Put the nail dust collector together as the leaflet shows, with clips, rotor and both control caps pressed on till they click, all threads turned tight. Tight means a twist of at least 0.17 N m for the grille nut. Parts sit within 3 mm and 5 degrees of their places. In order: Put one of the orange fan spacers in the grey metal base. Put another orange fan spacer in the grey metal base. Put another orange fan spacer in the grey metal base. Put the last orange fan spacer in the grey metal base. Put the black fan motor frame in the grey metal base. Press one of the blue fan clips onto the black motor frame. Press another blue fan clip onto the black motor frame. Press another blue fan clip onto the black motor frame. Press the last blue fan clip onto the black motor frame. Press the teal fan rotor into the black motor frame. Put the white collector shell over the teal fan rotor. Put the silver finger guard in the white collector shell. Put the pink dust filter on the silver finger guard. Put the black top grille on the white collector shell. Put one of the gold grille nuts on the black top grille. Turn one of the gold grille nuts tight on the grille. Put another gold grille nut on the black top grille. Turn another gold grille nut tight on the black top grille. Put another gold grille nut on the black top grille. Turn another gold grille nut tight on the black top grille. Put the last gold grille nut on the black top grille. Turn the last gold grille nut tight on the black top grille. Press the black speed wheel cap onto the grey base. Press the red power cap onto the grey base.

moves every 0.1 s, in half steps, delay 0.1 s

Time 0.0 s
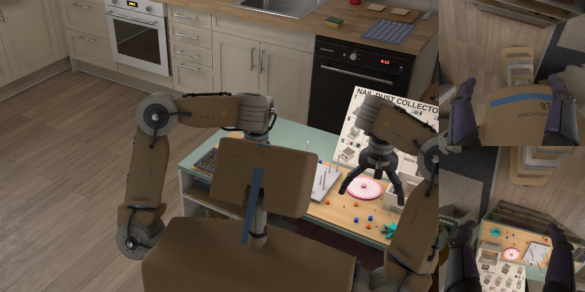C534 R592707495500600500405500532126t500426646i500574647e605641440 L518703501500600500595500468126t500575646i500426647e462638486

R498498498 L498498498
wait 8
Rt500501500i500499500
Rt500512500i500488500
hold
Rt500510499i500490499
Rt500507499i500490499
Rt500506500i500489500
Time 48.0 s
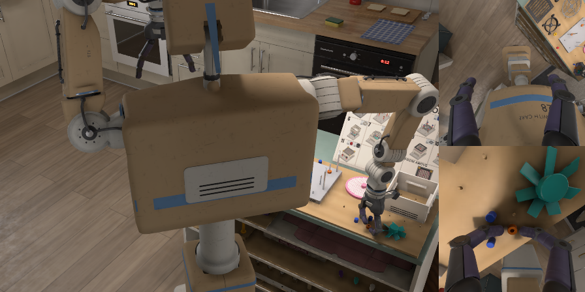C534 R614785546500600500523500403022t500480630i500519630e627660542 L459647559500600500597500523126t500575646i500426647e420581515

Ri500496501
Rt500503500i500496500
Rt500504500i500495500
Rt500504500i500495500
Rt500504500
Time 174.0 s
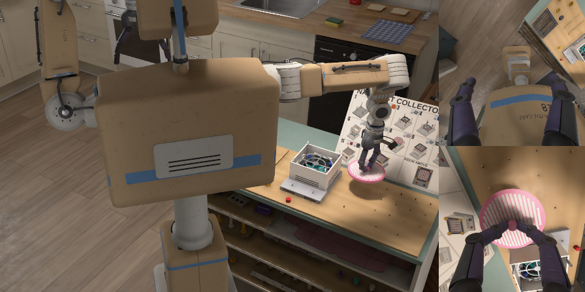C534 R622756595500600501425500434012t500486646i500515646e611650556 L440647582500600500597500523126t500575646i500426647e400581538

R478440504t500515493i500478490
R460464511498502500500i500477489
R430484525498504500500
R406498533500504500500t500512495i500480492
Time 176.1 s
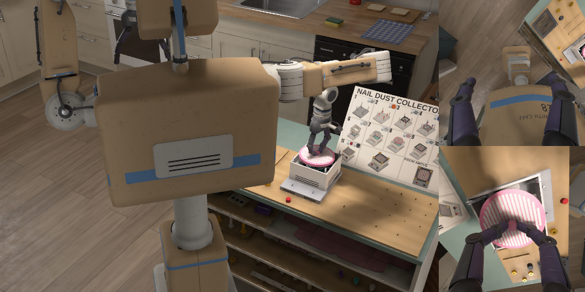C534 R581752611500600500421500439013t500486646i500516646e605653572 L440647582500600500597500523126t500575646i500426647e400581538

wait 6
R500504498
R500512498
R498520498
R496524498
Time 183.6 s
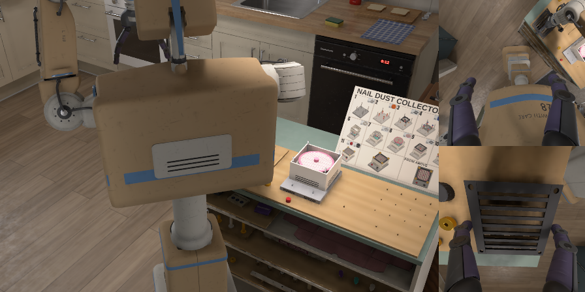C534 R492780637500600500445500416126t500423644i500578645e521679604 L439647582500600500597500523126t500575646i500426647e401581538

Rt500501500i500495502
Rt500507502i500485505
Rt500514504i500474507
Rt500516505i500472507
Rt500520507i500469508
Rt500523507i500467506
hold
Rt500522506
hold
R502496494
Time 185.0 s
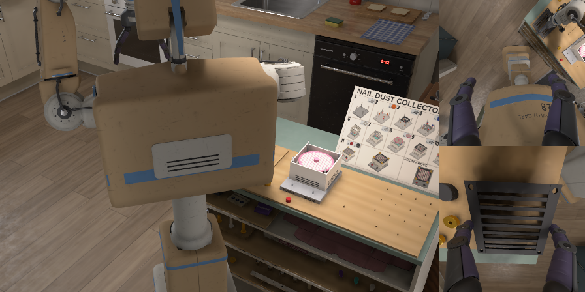C534 R492777637500600500445500416126t500424645i500575645e523677605 L439647582500600500597500523126t500575646i500426647e401581538

R546454483
R574454477e598466519
R590454473
R598452469
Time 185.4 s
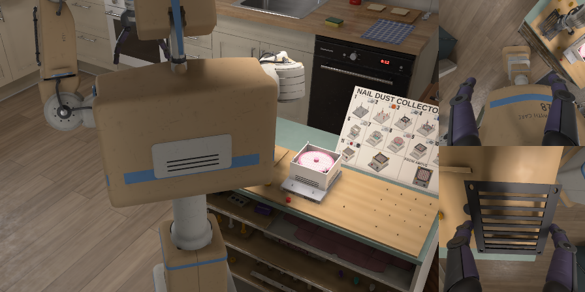C534 R504768633500600501445501416126t500424645i500575645e541671610 L439647582500600500597500523126t500575646i500426647e401581538

R602448467
R600450467
R602450467
R600452469
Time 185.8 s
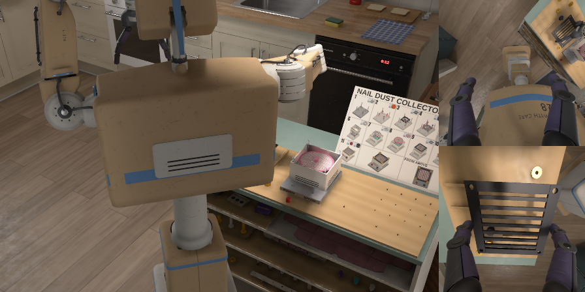C534 R526757627500600501445501416126t500424645i500575645e566663607 L440647582500600500597500523126t500575646i500426647e401581538

R604458467
R604468467
R608480465
R610490465
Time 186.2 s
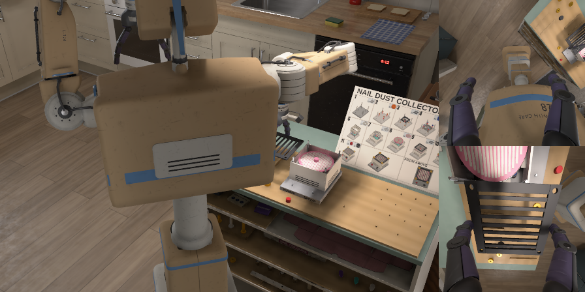C534 R549749620500600500445500416126t500424645i500574645e587657595 L440647582500600500597500523126t500575646i500426647e401581538

R608496465
R602496467
R584496473
R564498479
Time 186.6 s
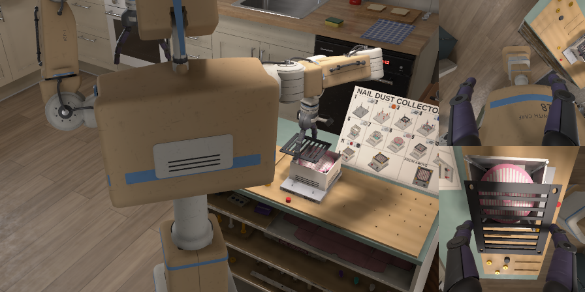C534 R573749613500600500445500416126t500424645i500574645e601654579 L440647582500600500597500523126t500575646i500426647e400581538

R538506487
R518512492
R504508496i500469506
hold
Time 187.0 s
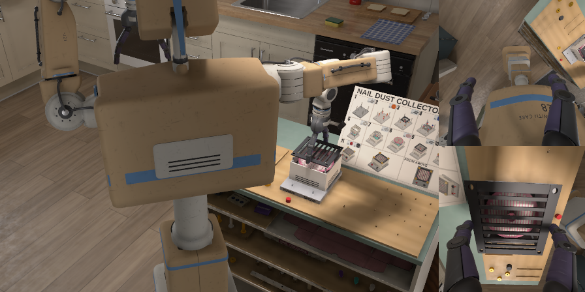C534 R580751611500600500445500416126t500424645i500574645e605653573 L439647582500600500597500523126t500575646i500426647e400581538

hold
hold
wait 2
R494496498
hold
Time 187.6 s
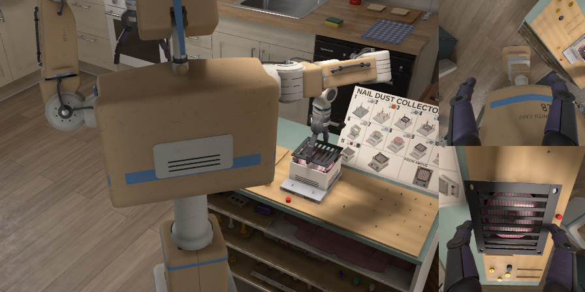C534 R580751611500600500445500416126t500424645i500575645e605653573 L440647582500600500597500523126t500575646i500426647e400581538

hold
R498496498
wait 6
R500502496
R500510496
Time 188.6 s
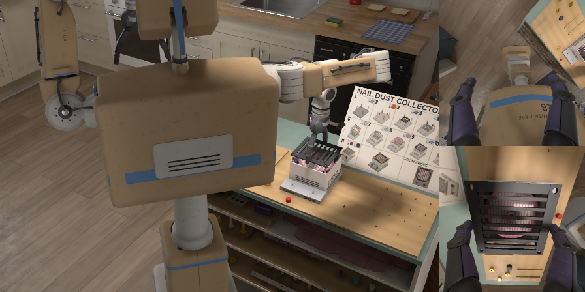C534 R580751611500600500445500416126t500424645i500575645e605653573 L440647582500600500597500523126t500575646i500426647e400581538

R498518496
R498520496
R500518496
R498514498
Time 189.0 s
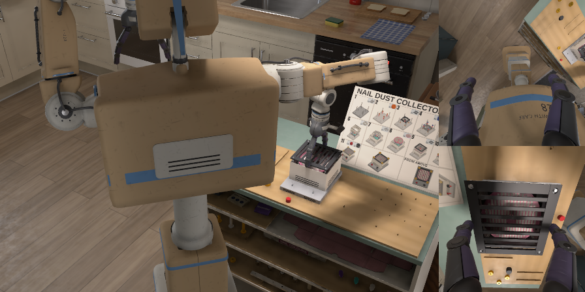C534 R580755611500600500445500416126t500424645i500575645e604655574 L440647582500600500597500523126t500575646i500426647e400581538

R498506498
hold
hold
hold
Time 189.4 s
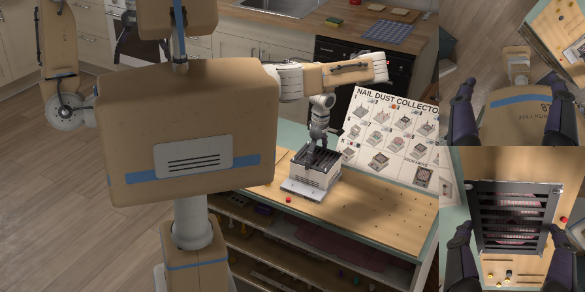C534 R580758611500600500445500416126t500424645i500575645e604656575 L439647582500600500597500523126t500575646i500426647e400581538

hold
Rt500517506i500477506
Rt500506502i500493502
Rt500499500i500501500
Rt500497498i500503499
Rt500495497i500504498
Rt500488492i500512493
Rt500492494i500509494
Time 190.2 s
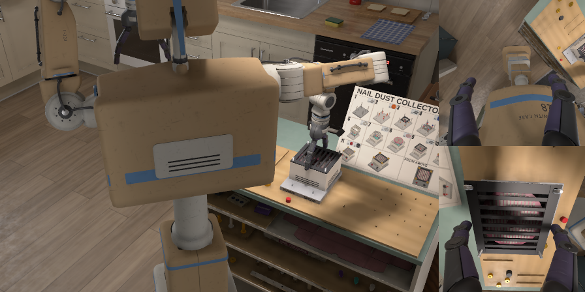C534 R580758611500600500445500416126t500419643i500579644e604656575 L440647582500600500597500523126t500575646i500426647e401581538

Rt500496497i500506496
Ri500501499
Rt500501501
hold
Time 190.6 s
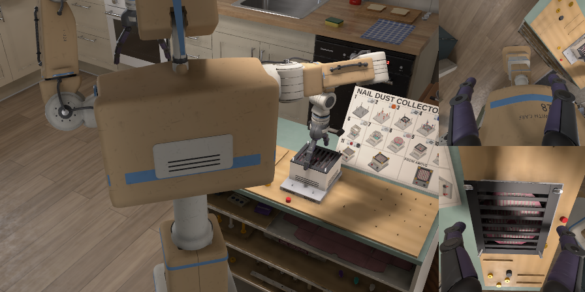C534 R580758611500600500445500416126t500413638i500587639e604656575 L440647582500600500597500523126t500575646i500426647e400581538

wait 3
R498494498
R498482498
R498470498
R498468496
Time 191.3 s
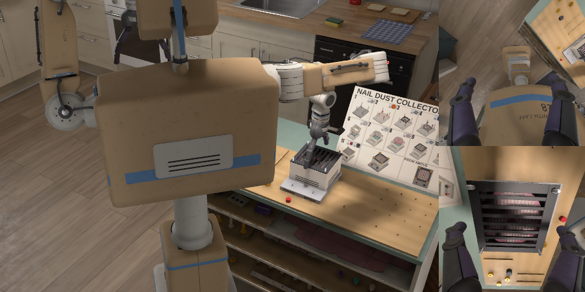C534 R580756611500600500445500416126t500413639i500587639e604655574 L440647582500600500597500523126t500575646i500426647e400581538

R498474496
R498484498
hold
hold
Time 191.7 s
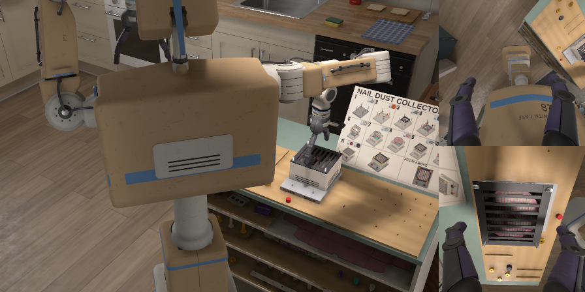C534 R580752611500600500445500416126t500413639i500587639e605654573 L440647582500600500597500523126t500575646i500426647e401581538

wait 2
R498496496t500502502i500498502
Rt500506504i500494504
Rt500509506i500490506
Rt500510505i500489506
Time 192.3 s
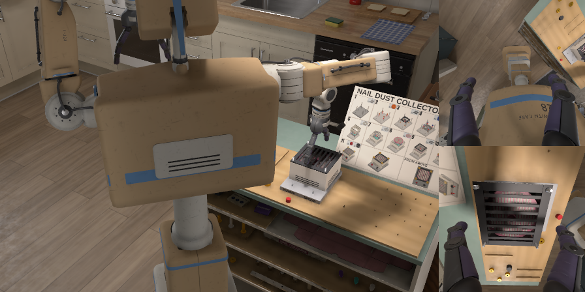C534 R580752611500600500445500416126t500416641i500585640e605654573 L440647582500600500597500523126t500575646i500426647e400581538

hold
hold
Rt500501501
hold
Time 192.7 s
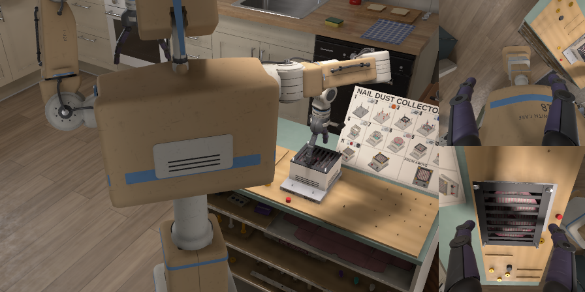C534 R580752611500600500445500416126t500426646i500574646e605654573 L440647582500600500597500523126t500575646i500426647e400581538

R498496498t500505500i500493500
R492488496500496500500t500512500i500487500
R484482494500488500500t500511500i500488500
R462482491500472500500t500510500i500488500
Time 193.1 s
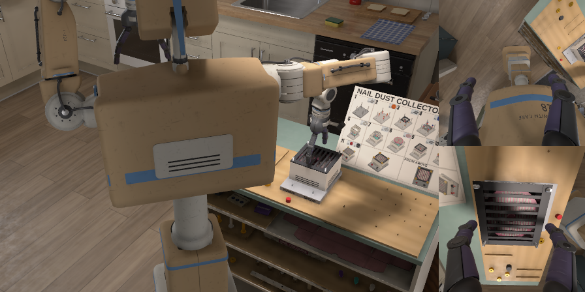C534 R580751611500600500446500416118t500432646i500567647e605653573 L440647582500600500597500523126t500575646i500426647e400581538

R438484487500454500500t500507500i500488500e486498528
R416490481500436500500t500505500i500488500e475500542
R400500477500424500500t500505500i500488500e463508556
R402520477500424500500t500507500i500488500e455516561
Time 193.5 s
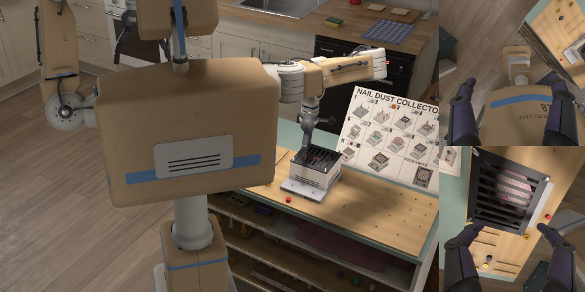C534 R567748608500600500477500403092t500443646i500552647e602653578 L440647582500600500597500523126t500575646i500426647e400581538

R412540479500432502500t500508499i500488500e445530559
R420560481500438502500t500508500i500488500
R428570483500444500500t500508500i500488500
R438564485500454500500t500508500i500489500
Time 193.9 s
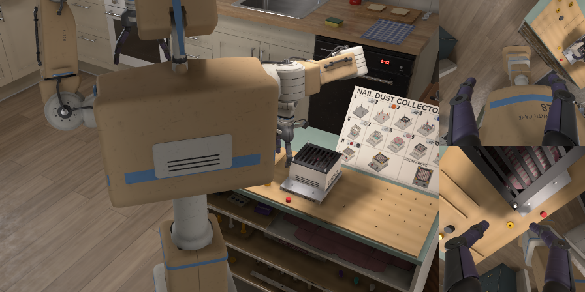C534 R548757605500600500530500404069t500452646i500538647e591659591 L439647582500600500597500523126t500575646i500426647e401581538

R450552487500464502500t500508500i500495500
R470536490502478502500t500511500i500496500
R486524492502490500500t500512500
Rt500504500
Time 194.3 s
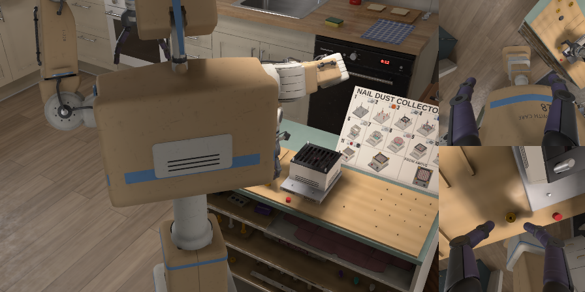C534 R537770602500600499555499417049t500462646i500529647e580668597 L439647582500600500597500523126t500575646i500426647e401581538

R498500498t500503499i500491498
Rt500504500i500499500
Rt500507499i500493498
Rt500503500i500504501
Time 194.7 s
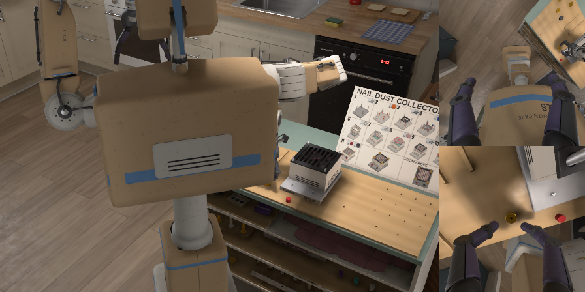C534 R537771602500600500556500417036t500470646i500523646e580669597 L440647582500600500597500523126t500575646i500426647e401581538

hold
R500496498500498500500
Ri500502500
hold
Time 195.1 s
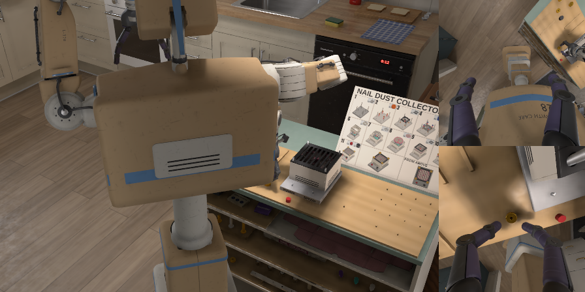C534 R537771602500600500557500418036t500473646i500526647e580669597 L439647582500600500597500523126t500575646i500426647e401581538

R498498498500502500500
R498508498500508500500
R498518498500514500500
R500526498500516500500
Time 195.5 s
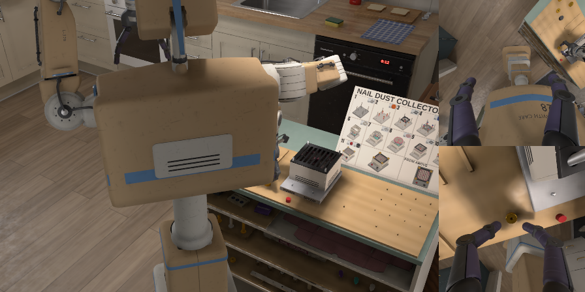C534 R537772602500600499554500416037t500473646i500527646e580670597 L440647582500600500597500523126t500575646i500426647e401581538

R500532498500514500500
R500526498
R498516496502502500500
R498506496
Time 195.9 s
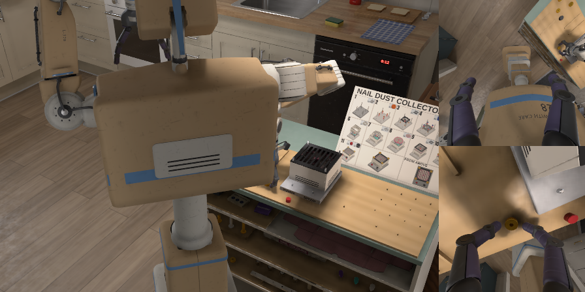C534 R537779603500600499546499411037t500473646i500527646e578674597 L440647582500600500597500523126t500575646i500426647e401581538

hold
hold
Rt500504500i500496500
hold
Rt500504500i500496500
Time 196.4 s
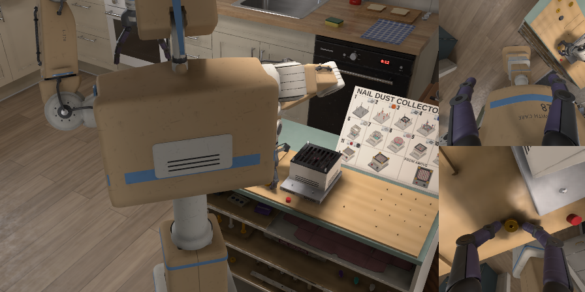C534 R537780602500600500546500411035t500474646i500526646e578675596 L440647582500600500597500523126t500575646i500426647e401581538

Rt500504500i500496500
Rt500504500i500496500
Rt500504500i500496500
Rt500504500i500496500
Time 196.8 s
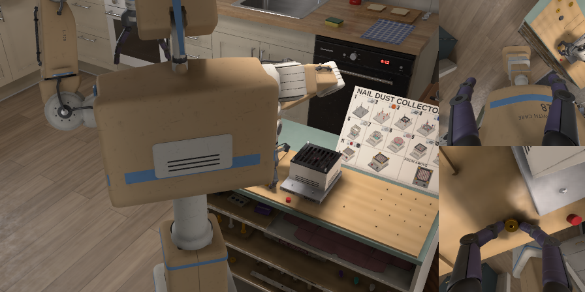C534 R537780603500600500546500411025t500479646i500521646e578674596 L440647582500600500597500523126t500575646i500426647e401581538

Rt500504500i500496500
Rt500501500i500499500
Rt500503499i500494498
Rt500506497i500489496
Rt500508497i500487495
Ri500488496
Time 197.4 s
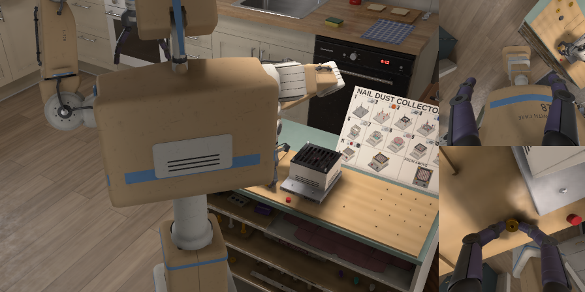C534 R537780603500600500546500411019t500482646i500518646e578674596 L440647582500600500597500523126t500575646i500426647e401581538

Rt500509497i500488496
hold
hold
R498488498
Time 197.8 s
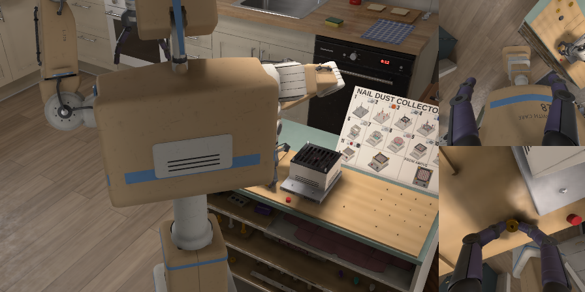C534 R537780603500600500546500411018t500483646i500518646e578675596 L440647582500600500597500523126t500575646i500426647e401581538

R500478498
R502466498500492500500
R506456498500482500500
R514440500500466500500
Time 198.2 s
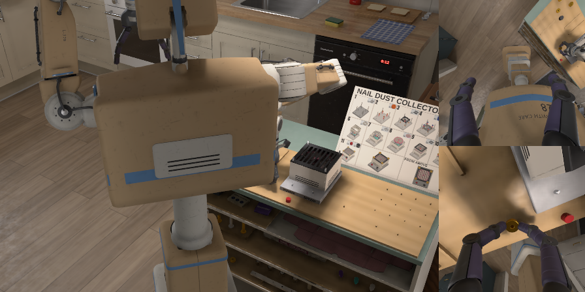C534 R537775603500600500550500413018t500483646i500518646e579672596 L440647582500600500597500523126t500575646i500426647e401581538

R522426502500448500500
R530412504500432500500e530438492
R532408504498424498500
R534418502498420498500
